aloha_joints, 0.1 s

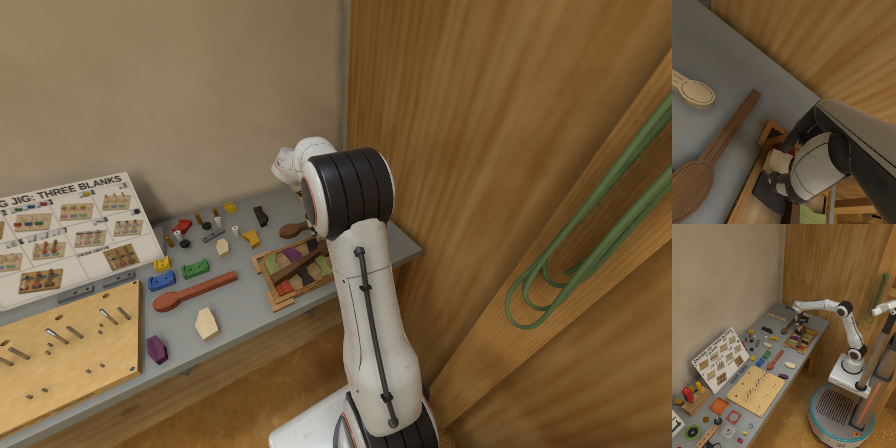R joints 8 25 93 -52 76 77, 631 -167 51, -3 17 -98, -5 -98 -17, 21, tips 21 38 177, 22 96 178, 9 64 89, -14 61 79, -31 60 72. Torso joints 469. Base. Camera 16 115 672, 66 -36 -66, -48 -88 0
[0.141, 0.443, 1.616, -0.903, 1.330, 1.337, 0.16, 0.021, 0.038, 0.177, 0.022, 0.096, 0.178, 0.009, 0.064, 0.089, -0.014, 0.061, 0.079, -0.031, 0.060, 0.072, 0.469, 0.000, 0.000, 0.000]

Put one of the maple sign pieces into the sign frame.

[0.143, 0.445, 1.619, -0.900, 1.320, 1.342, 0.04, 0.022, 0.048, 0.174, 0.023, 0.086, 0.176, 0.009, 0.064, 0.089, -0.015, 0.061, 0.079, -0.031, 0.060, 0.073, 0.469, 0.000, 0.000, 0.000]
